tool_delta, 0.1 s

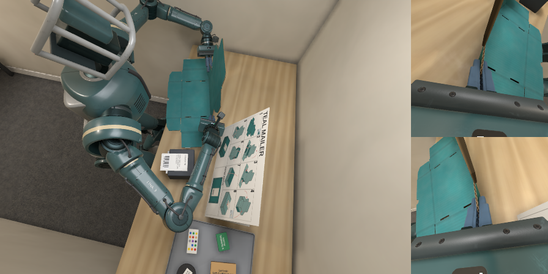R 65 811 457, 6 57 82, 98 14 -17, 2. L 57 811 759, 11 57 -81, -97 -13 -22, 2. Base. Camera 1655, 4 92 40, 100 -4 0

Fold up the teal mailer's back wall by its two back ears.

R501504506496492531498 L499496507503492470498 B500500500
